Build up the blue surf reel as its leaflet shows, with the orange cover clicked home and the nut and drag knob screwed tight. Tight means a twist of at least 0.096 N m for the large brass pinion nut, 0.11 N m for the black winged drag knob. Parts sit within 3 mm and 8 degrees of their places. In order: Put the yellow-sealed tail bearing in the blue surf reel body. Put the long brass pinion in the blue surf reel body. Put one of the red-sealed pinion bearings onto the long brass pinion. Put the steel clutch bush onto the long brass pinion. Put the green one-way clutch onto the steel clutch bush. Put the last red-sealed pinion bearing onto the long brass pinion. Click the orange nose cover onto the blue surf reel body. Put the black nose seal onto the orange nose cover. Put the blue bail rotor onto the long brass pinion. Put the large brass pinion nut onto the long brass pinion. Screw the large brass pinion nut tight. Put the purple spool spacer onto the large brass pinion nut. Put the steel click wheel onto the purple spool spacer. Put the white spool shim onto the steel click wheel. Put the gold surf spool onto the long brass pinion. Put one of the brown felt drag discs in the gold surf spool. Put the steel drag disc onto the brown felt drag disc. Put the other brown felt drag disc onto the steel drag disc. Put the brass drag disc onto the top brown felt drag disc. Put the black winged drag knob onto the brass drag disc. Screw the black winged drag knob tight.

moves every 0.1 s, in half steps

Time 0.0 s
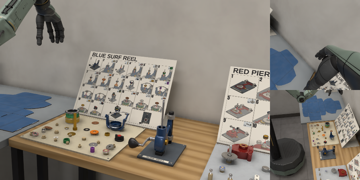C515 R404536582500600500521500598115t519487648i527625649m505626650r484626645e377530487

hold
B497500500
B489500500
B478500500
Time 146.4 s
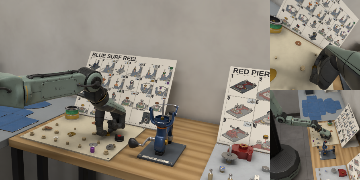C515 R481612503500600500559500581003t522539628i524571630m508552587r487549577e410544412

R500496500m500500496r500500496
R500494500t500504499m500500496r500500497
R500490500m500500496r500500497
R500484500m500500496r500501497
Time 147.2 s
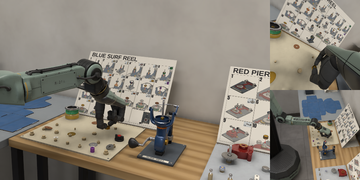C515 R481604503500600500559500581003t522539629i524571630m508552579r487550570e409544412

R500488500
R500494500
hold
hold
hold
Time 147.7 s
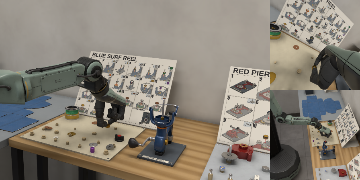C515 R481603503500600500559500581004t522539629i524571630m508553578r487551569e409544412

R506486495500498500500
R514470488500494500500
R527450481500488500500
R536434472499482502500
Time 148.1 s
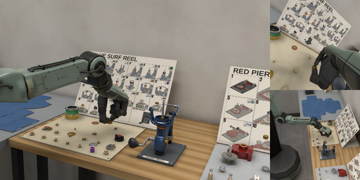C515 R484597501500600500555500583004t522539629i524571630m508553578r487551569e411544412

R547426465499476502500
R554424463499472502500
R556424460499470502500
R557424458499468502500
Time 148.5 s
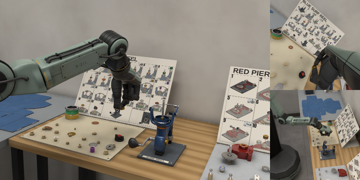C515 R494582494500600500540500592004t522539629i524571630m508553578r487551569e421541413

R557426458499466502500
R557426458499468502500
R561430456499468502500
R564438453498468503500
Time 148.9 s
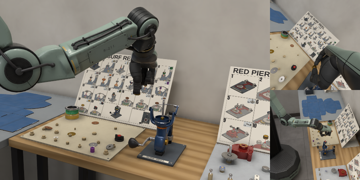C515 R506566484500600500516500599004t522539629i524571630m508553578r487551569e437533414

R570454448498474503500
R573472448499478502500
R561488456500484500500
R546496467500490500500
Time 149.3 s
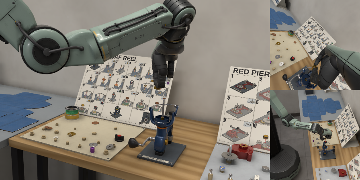C515 R523558472499600499495501600004t522539629i524571630m508553578r487551569e453523413

R526500479498494499500t502504498i500497499
R513500490498498499500
hold
hold
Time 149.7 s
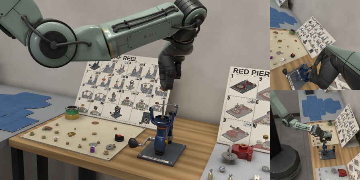C515 R527558470499600498492501600004t523540629i524571631m508553578r487551569e456520413

hold
hold
hold
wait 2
R500510500
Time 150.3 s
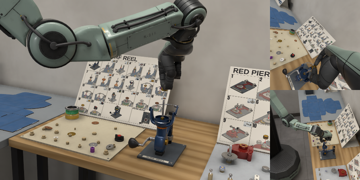C515 R527558470500600498493502600004t523540629i524571631m508553578r487551569e456520413

R500520497
R500524497
R500522500
R500520500
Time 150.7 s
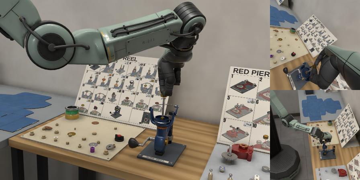C515 R527563469499600498493502600004t523540629i524571631m508553578r487551569e455521412

R500514500
R500514500
R500518500
R500528500
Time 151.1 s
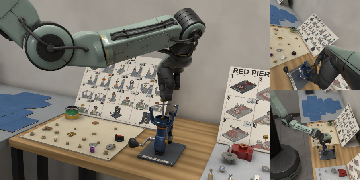C515 R527567469499600498492502600004t523540629i524571631m508553578r487551569e454521412

R500536500
R500538500
R500534500
R498524499t499504498
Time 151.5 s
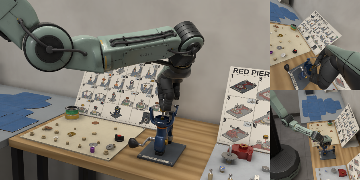C515 R527575469499600498493502600004t523540629i524571631m508553578r487551569e454522412

R500516500
R500508500
hold
hold
Rt500502499i500498499
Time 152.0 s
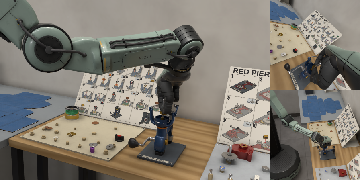C515 R527576469499600498493502600003t522540628i524572631m508553578r487551569e454522412

Rt501500500i500499500
Rt500499500i500501500
hold
Rt500498500i500502500
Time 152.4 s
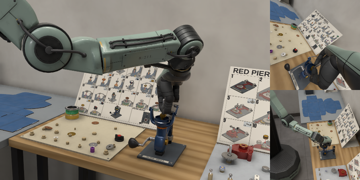C515 R527576469500600498493502600004t522539628i524572631m508553578r487551569e454522412

Ri500503500m500499505r500499504
Rt500499500m500500507r500499506
Rm500500507r500499507
Rm500500506r500499506
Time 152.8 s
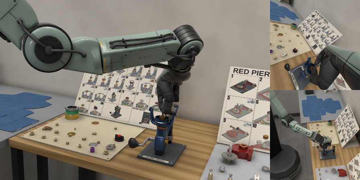C515 R527576469500600498493502600007t522538628i524575631m508553584r487549575e454522412

Rm500500505r500499504
Rr500499503
hold
hold
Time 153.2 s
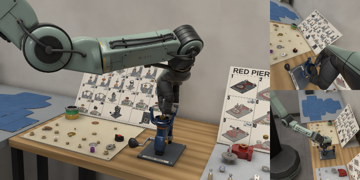C515 R527576469500600498493502600007t522538628i524575631m508553589r487548580e454522412

R500486500
R500470500
R500452500
R500444500
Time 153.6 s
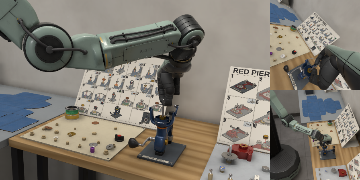C515 R527568469500600498493502600007t522538628i524575631m508553589r487548580e454522412

R500450500
R498466499
R500482500
hold
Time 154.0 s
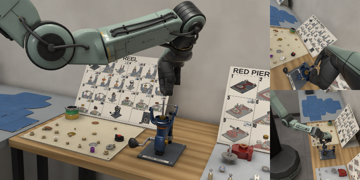C515 R527562469500600498493502600007t522538628i524575631m508553589r487548580e455521412

hold
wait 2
Rt500497505i498505506
Rt500484516i496520517
Rt501464520i496538518
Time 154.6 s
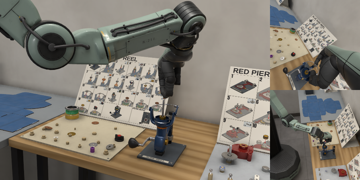C515 R527562469500600498493502600023t523528640i521589644m508553589r487548580e455521412

Rt498459514i498539510
Rt498466503i500529500
Rt497482498
Ri500505499
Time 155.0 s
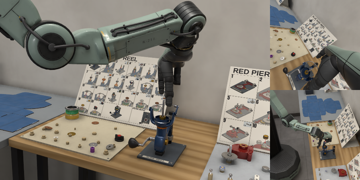C515 R527562469500600498493502600081t520489648i520625648m508553589r487548580e455521412

hold
hold
hold
R502500501502506501500t500508501i500497501
R503500502502512501500t500509502i500494502
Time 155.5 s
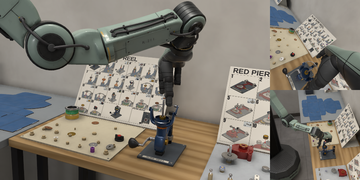C515 R527562470499600499494501600081t520489648i520625648m508553589r487548580e455521412

R505498504504518501500t500508501i500491501
R504498505504524501500t500508501i500495501
R505498504504528501500t500518502i500486503m500500497r500501497
R506498505506528502500t500499500i499500500m500500501r500501500
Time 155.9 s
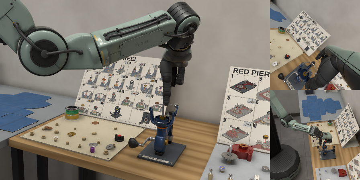C515 R528561471498600503515498599058t520506650i520612652m508553588r487549578e452524411

R506498505506526502500i500500499m500500501r500500501
R508498506504528501500
R508498506506528499500
R505500506507528500500
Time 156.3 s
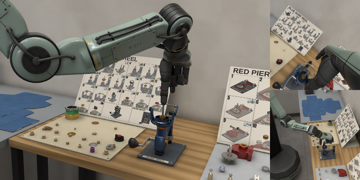C515 R530561472498600507535494593068t520497649i520615650m508553590r487548580e448527410

R506498505506528502500
R506498505504528501500
R506498505504528501500
R506498505504528501500
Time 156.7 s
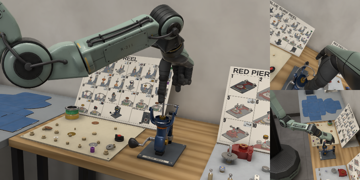C515 R531561474498599512555491583068t520497649i520615650m508553590r487548580e443531410

R506498505504526501500
R505498506506526499500
R505504506506528499500
R506512505504526501500
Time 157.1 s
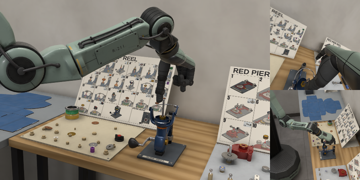C515 R533561475500599515570489571068t520497649i520615650m508553590r487548580e439533410

R506538505503518502500
R504564505502508501500
R505562504
R503542502
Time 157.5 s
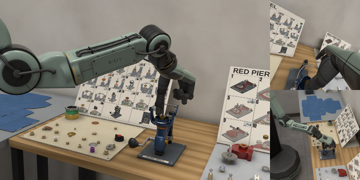C515 R534573476500599517575489565068t520497649i520615650m508553590r487548580e437535410

R502520501
hold
R500500500
hold
R499502502498502499500
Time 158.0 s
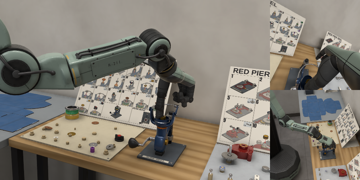C515 R534574476501599517575488565069t520496649i520615650m508553590r487548580e436535410

R496508512492502497500
R495512524485500496500
R501516531479500501500t500502500
R512516534477500510500t501503500
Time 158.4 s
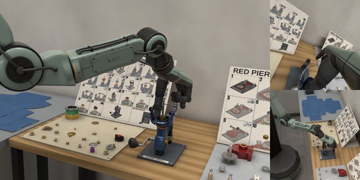C515 R534576480501600506576495565072t518493648i520615650m508553590r487548580e438533414

R524512531481500518500t501506500
R533504520489500521500
R534500501499500522500t500504501
R532500484507500520500t500500501
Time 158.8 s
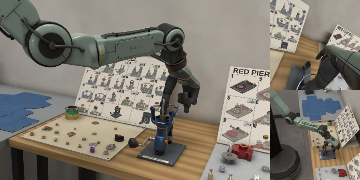C515 R539578484485599496575514565066t520498648i520615650m508553590r487548580e452520422

R522498471517500513500t500498500
R510498464522502504500t500498500
R494500465525504494500
R480500470524504485500t499499500
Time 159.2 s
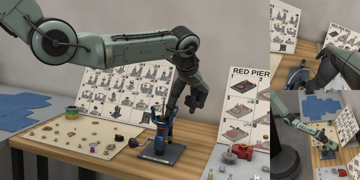C515 R542577478480598509575510566068t520497649i520615650m508553590r487548580e454521415

R467500477516502479500
R462502491509502474500
R464498508499502474500t500499500
R467504520490502480500t502498500
